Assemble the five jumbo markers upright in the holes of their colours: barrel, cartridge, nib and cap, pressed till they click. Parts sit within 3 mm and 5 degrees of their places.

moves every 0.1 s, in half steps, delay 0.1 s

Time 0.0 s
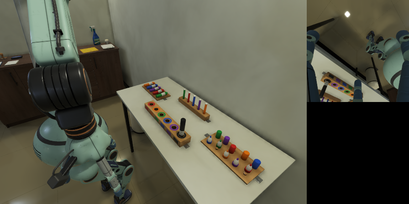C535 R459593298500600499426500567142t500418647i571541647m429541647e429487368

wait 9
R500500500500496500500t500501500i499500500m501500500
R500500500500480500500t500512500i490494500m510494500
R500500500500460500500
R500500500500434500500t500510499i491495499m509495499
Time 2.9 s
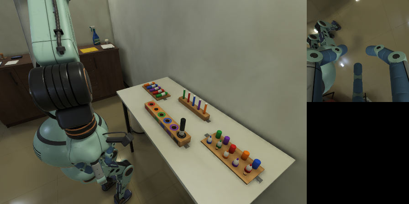C535 R459593298500600499451499413034t500473647i521512647m479512647e429487368

Rt500504500i499499500m501499500
Rt500508497i490494495m511494495 B499501499
Rt500501501i505503502m496503502 B498505494
Rt500499501 B496512488
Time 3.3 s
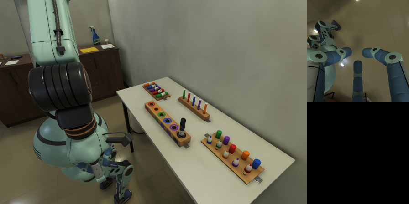C535 R458593298499600499450499413017t500481645i513508644m487508644e428487369

B493518482
B491523477
B490528473
Rm499500500 B488532469
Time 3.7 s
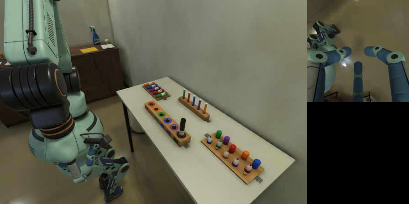C535 R442593298499600499444499417029t500478646i520511646m481512646e417487371

B487534466
B487535465
B487536464
B487536464
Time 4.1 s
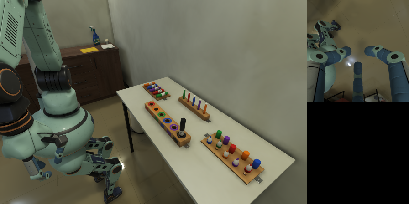C535 R416593302499600499436499423029t500477646i520511646m480511646e399487377

B488534466
B489531469
B490527473
B491522478
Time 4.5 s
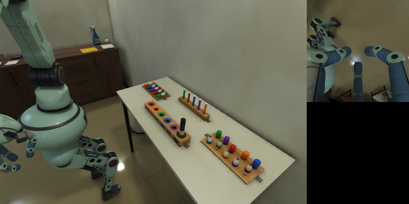C535 R394593308500600499429499430029t500477646i520512646m480511646e384487384

B493516483
B496511489
B498505495
hold
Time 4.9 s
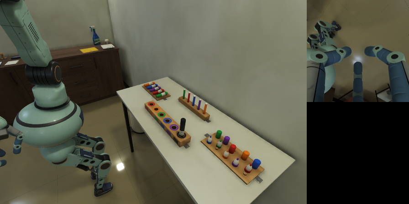C535 R385593311500600499426499432029t500477646i520512646m480511646e378487387

hold
hold
hold
R510500517500496500500
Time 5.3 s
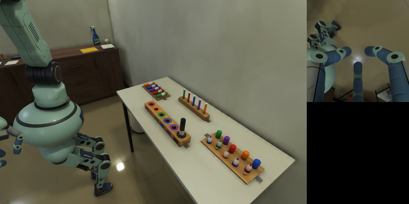C535 R385593310499600499426499432029t500477646i520512646m480511646e379487386

R527500533500490500500
R546500556500482500500
R559500575500476500500
R566500586500472500500
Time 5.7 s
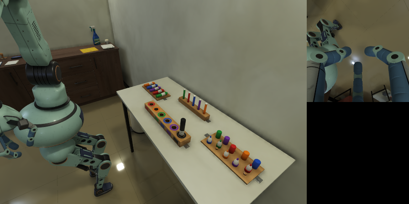C535 R394593321499600499435499424029t500477646i520512646m480511646e380485395

R569500589502472500500
R571500587502472500500
R569500587502472498500
R569500587502472498500
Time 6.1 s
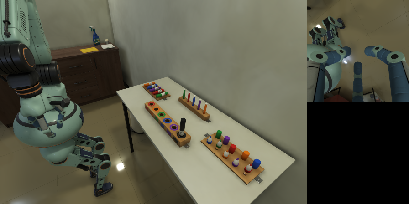C535 R409593341499600499453498412029t500477646i520512646m480511646e381483409

R571498589502472500500
R571500587502472500500
R571500587502472498500
R569500587502472498500
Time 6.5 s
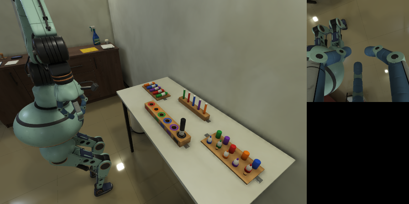C535 R425593360499600498472498404029t500477646i520512646m480511646e379482417

R569500587502472500500
R571500587502472500500
R572500585502472500500
R570500585504472497500
